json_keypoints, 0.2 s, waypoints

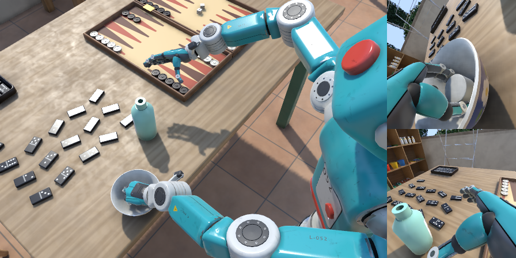R 389 -383 144, 53 66 -53, 78 -62 0, 63, tips 10 -25 70, 14 87 70, 2 88 71, -9 88 68, -20 83 55. L 465 -106 26, 15 -9 -98, -85 50 -17, 29, tips 8 -9 82, 17 -49 83, 4 -48 83, -6 -28 37, -14 -28 34. Camera 366 231 772, -6 -57 -82, -100 10 0
{"right": {"points": [325.4, -463.0, 207.7, 355.9, -357.4, 144.0, 421.3, -409.2, 144.1], "thumb": [10.4, -24.8, 69.8], "index": [13.8, 87.0, 69.7], "middle": [2.4, 88.2, 71.1], "ring": [-8.5, 87.8, 68.2], "little": [-20.4, 82.8, 54.7]}, "left": {"points": [447.1, -95.4, 144.5, 444.3, -93.6, 22.1, 485.8, -118.2, 30.6], "thumb": [8.5, -9.3, 82.1], "index": [16.5, -49.0, 82.8], "middle": [4.1, -47.5, 83.0], "ring": [-6.4, -28.1, 37.3], "little": [-14.5, -27.8, 33.6]}}

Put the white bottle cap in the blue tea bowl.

{"right": {"thumb": [10.1, -25.3, 69.2], "ring": [-8.4, 87.6, 68.5], "little": [-20.6, 83.1, 53.6]}, "left": {"points": [447.1, -95.5, 144.5, 442.8, -92.7, 21.7, 487.4, -119.2, 30.9], "thumb": [9.5, -6.2, 82.1], "index": [15.4, -52.0, 82.8], "middle": [4.1, -50.5, 83.0], "ring": [-6.5, -27.8, 37.2], "little": [-14.2, -27.3, 34.0]}}
